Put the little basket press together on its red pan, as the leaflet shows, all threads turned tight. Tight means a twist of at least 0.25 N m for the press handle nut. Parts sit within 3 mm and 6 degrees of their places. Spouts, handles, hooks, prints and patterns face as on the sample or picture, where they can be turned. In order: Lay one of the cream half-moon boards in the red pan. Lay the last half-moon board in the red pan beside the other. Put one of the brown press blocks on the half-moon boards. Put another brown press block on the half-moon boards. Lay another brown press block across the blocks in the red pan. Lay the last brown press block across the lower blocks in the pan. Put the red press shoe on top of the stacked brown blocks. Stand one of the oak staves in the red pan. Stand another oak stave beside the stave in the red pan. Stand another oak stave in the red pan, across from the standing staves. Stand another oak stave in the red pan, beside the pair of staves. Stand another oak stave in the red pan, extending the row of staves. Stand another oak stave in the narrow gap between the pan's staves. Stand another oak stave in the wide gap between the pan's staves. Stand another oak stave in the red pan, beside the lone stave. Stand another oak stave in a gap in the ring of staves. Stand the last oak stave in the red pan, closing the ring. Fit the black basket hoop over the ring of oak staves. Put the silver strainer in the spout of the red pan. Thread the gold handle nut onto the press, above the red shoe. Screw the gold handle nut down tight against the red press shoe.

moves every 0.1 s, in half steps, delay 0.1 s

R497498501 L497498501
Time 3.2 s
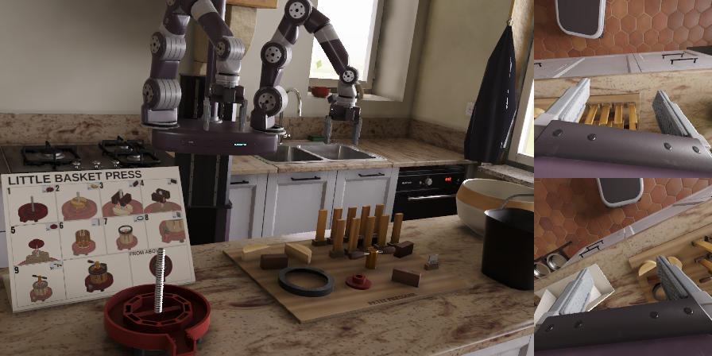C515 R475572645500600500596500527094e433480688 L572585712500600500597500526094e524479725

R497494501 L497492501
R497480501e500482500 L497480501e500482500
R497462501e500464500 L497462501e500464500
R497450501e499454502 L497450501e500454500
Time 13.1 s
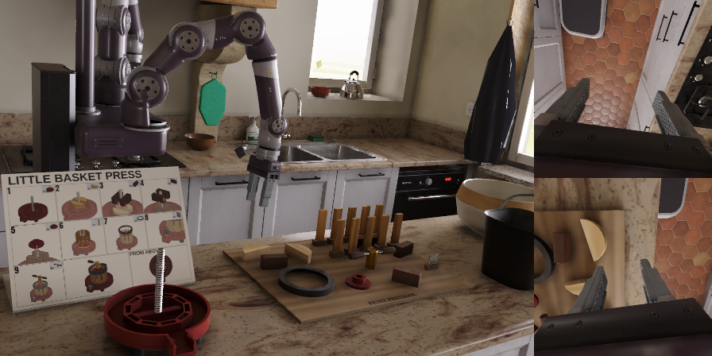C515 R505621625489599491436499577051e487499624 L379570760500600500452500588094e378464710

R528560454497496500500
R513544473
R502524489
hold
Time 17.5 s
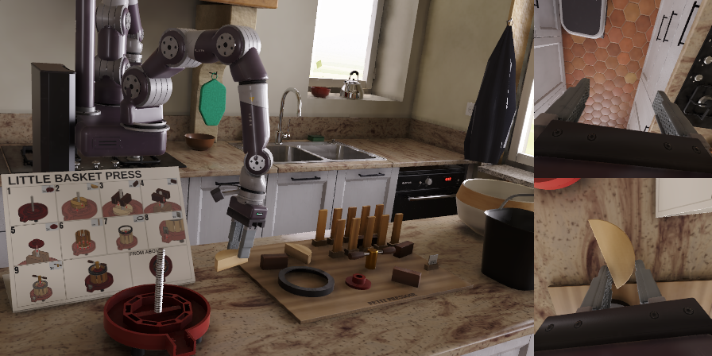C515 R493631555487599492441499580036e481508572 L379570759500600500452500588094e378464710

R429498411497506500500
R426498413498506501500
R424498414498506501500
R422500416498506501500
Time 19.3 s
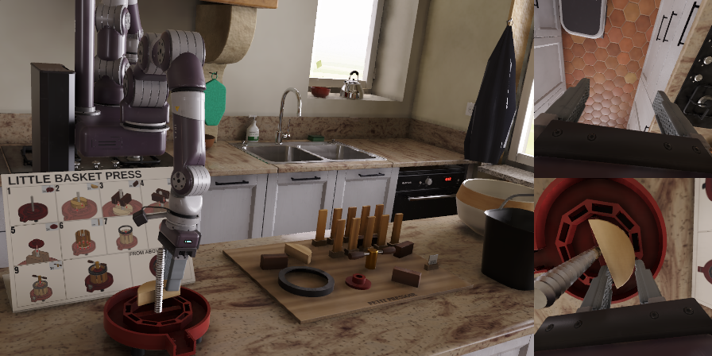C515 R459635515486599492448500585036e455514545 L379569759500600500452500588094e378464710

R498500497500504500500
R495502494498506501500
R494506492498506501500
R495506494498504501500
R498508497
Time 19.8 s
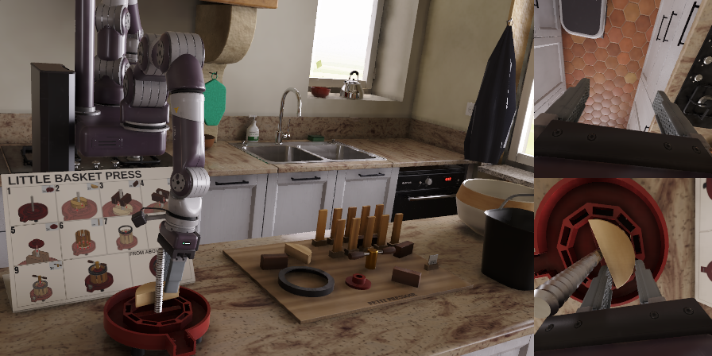C515 R459636514486599492451500587036e455515544 L379569759500600500452500588094e378464710

R500508500500502500500
R500512503
R500514503
R500514503
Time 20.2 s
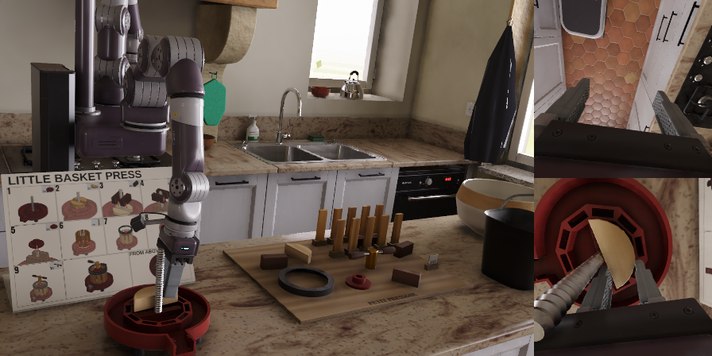C515 R458638513485599492452500588036e455517544 L379569759500600500452500588094e378464710

R501512502
R498510501
hold
hold
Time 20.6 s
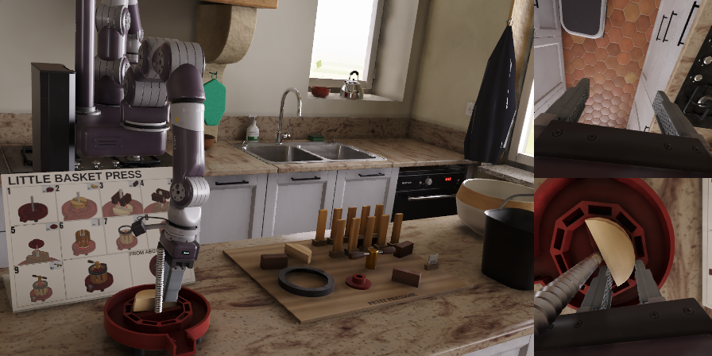C515 R459640513485599492452500588036e455520543 L379570760500600500452500588094e378464710

hold
R497496500
R497486500
R497480500
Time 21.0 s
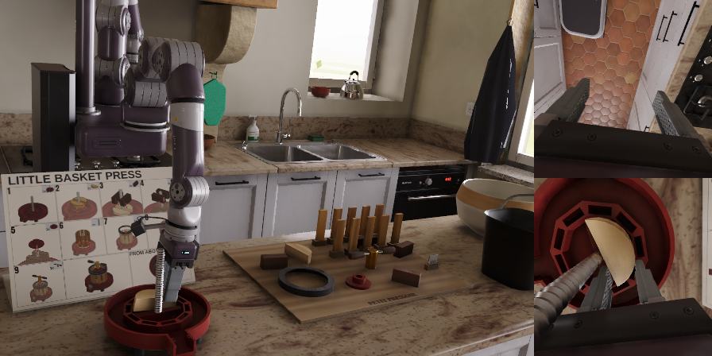C515 R459640513486599492452500588036e455519543 L379570759500600500452500588094e378464710

R497478500
R500484503
hold
hold
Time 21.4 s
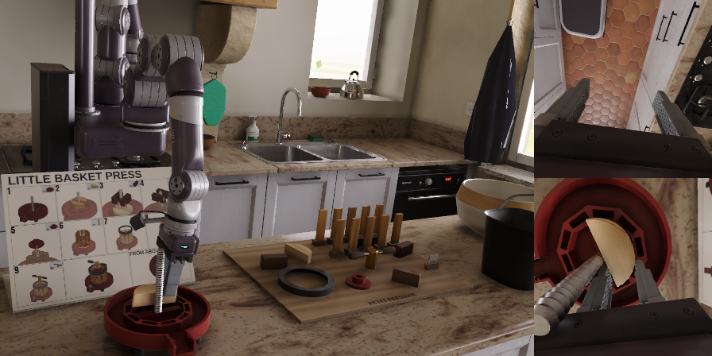C515 R458637513486599492452500588036e455516544 L379569759500600500452500588094e378464710

hold
R501498502505502496500
R501498502508504491500
R501498502510504487500
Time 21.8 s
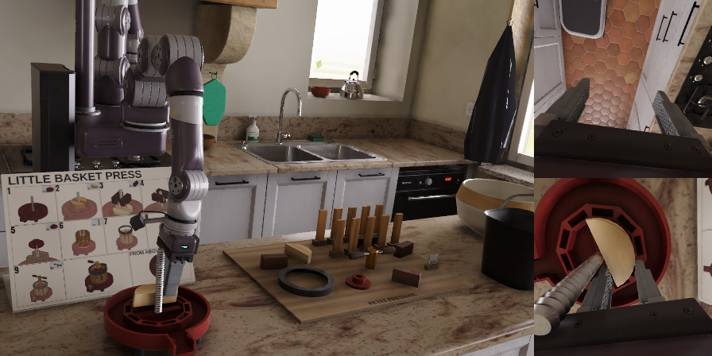C515 R459637513487599495453499588036e454516544 L379569759500600500452500588094e378464710

R500498500509504486500
R501498502509504488500
R500498500509504488500
R499498498509504488500
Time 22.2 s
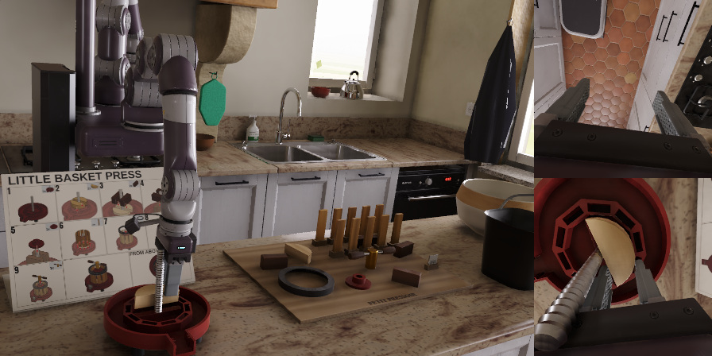C515 R460636514494600500454497589036e452516542 L379570759500600500452500588094e378464710

R496498498509504488500
R496498498510504490500
R495500496508504491500
R492504496
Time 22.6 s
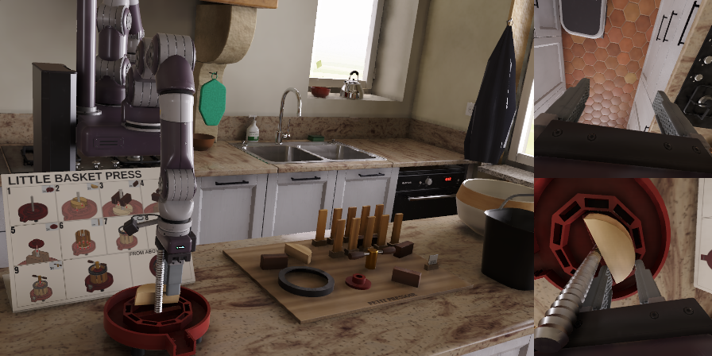C515 R460636514498600503455497589036e450516541 L379570760500600500452500588094e378464710

R491510494508504494500
R491516494
R489522496
R489524496
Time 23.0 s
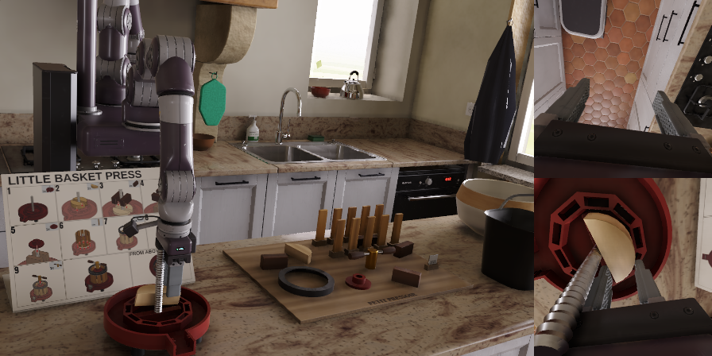C515 R461637514498600503455496589036e450517541 L379570760500600500452500588094e378464710

R490524497
R489518498
hold
hold
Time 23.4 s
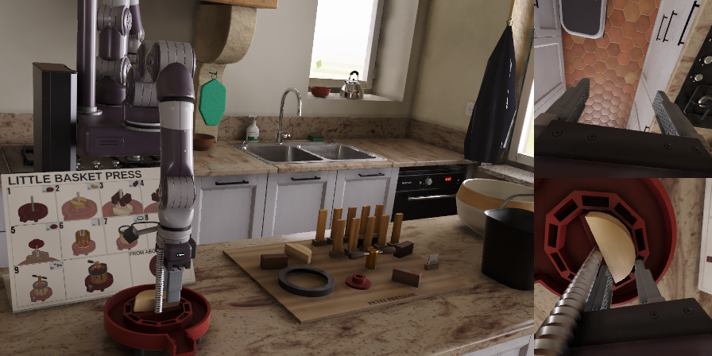C515 R461640514498600503455496589036e450520540 L379570760500600500452500588094e378464710

R492506499504504495500
R496504501501504494500
R497502502499504496500
R500500503496504495500
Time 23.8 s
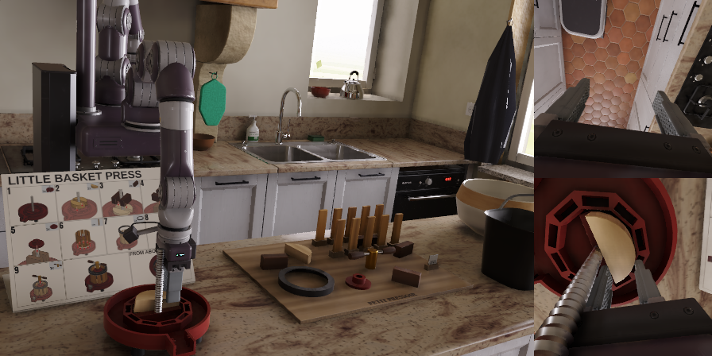C515 R461640513498600503456497590035e451520540 L379570759500600500452500588094e378464710

R500500503496502498500
R501498504497502500500
R501496504497502500500
R500496503497500500500
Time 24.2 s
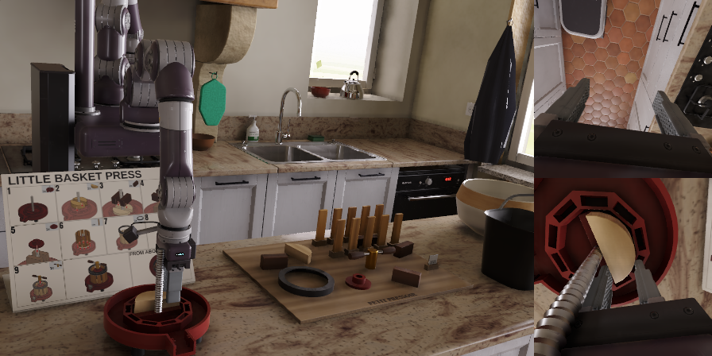C515 R461640514499600500457499590035e451519540 L379569759500600500452500588094e378464710

R500498503
hold
hold
R501500504
R501502504500500500511
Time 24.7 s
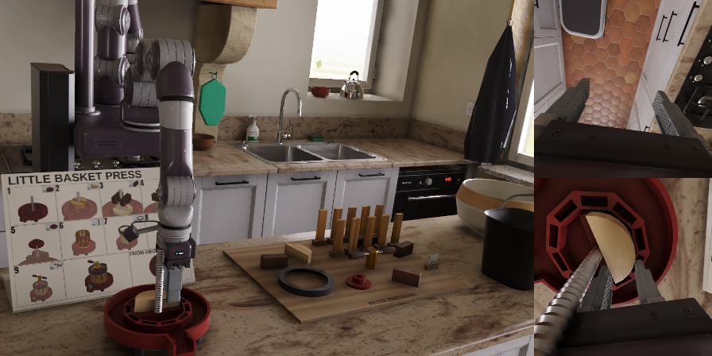C515 R461640514499600500457500590035e451519541 L379569759500600500452500588094e378464710

hold
hold
hold
R500498500
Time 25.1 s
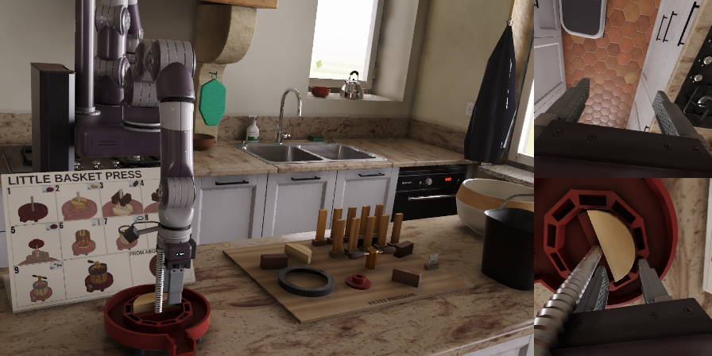C515 R461641514499600500457500590046e451519541 L379569759500600500452500588094e378464710

hold
hold
hold
R505490506
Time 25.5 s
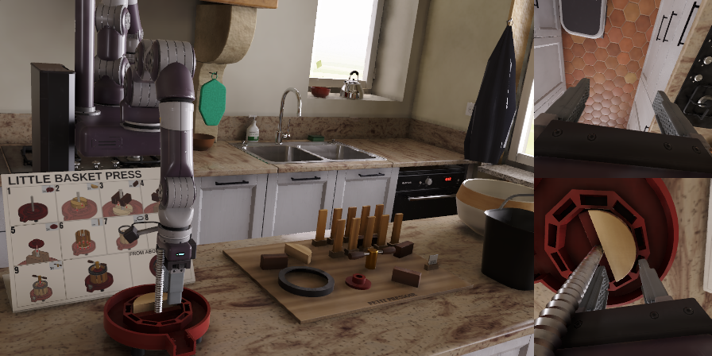C515 R461641514499600500457500590046e451519541 L379569759500600500452500588094e378464710

R509482508
R508468507
R506458508500502500500
R518456524501508502500
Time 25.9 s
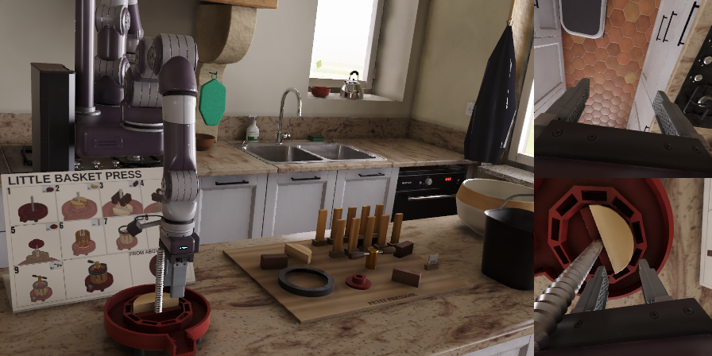C515 R462636514499600499457500590046e452516542 L379569759500600500452500588094e378464710

R537464543501516502500
R556480565502526503500
R568494579504532502504
R573502585504534502500
